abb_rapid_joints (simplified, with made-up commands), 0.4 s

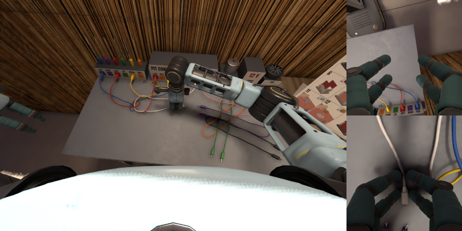R joints 60 17 -76 92 62 -95 70, 437 -12 16, -1 0 -100, 100 -1 -1, 8, tips 18 -12 131, 19 12 132, -19 14 131, -19 -13 131. L joints 75 119 -61 135 106 -96 -88, 264 417 213, 0 0 -100, 30 95 0, 41, tips 18 28 131, 19 -28 131, -19 -28 131, -19 28 131. Torso joints 713. Base. Head 0 63. Camera 115 2 543, 45 0 -89, 0 -100 0
T_ROB_R: MoveAbsJ [60.2,16.9,-75.5,91.5,61.9,-95.2,70.2], v10, fine, tool0;
T_ROB_R: g_MoveTo 7.8;
T_ROB_R: Set_thumb [18.4,-12.4,131.3];
T_ROB_R: Set_index [18.6,11.7,131.6];
T_ROB_R: Set_middle [-18.6,14.5,131.1];
T_ROB_R: Set_ring [-18.6,-13.3,131.4];
T_ROB_L: MoveAbsJ [75.3,118.6,-60.7,135.1,106.4,-96.1,-88.4], v10, fine, tool0;
T_ROB_L: g_MoveTo 40.5;
T_ROB_L: Set_thumb [18.4,28.4,130.8];
T_ROB_L: Set_index [18.6,-28.3,131.0];
T_ROB_L: Set_middle [-18.6,-28.2,131.1];
T_ROB_L: Set_ring [-18.6,28.3,131.0];
Set_torso [713.1];
Set_base [0.0,0.0,0.0];
Set_head [-0.1,63.1];

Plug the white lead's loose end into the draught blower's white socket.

T_ROB_R: g_MoveTo 0.5;
T_ROB_R: Set_thumb [18.3,-2.7,130.9];
T_ROB_R: Set_index [18.6,2.3,131.2];
T_ROB_R: Set_middle [-18.6,13.0,131.2];
T_ROB_R: Set_ring [-18.6,-11.7,131.5];
T_ROB_L: g_MoveTo 41.0;
T_ROB_L: Set_thumb [18.4,28.8,131.5];
T_ROB_L: Set_index [18.6,-29.2,131.1];
T_ROB_L: Set_middle [-18.6,-28.1,131.2];
T_ROB_L: Set_ring [-18.6,28.7,130.9];
